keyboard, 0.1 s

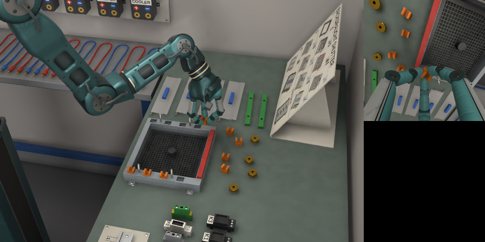R 35 916 1060, 1 100 0, -90 1 44, 13, tips 0 -12 151, 15 8 152, -14 8 152. Base. Camera 1022, -2 66 75, 100 4 0

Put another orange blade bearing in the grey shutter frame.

> a20 w12 q2 x13
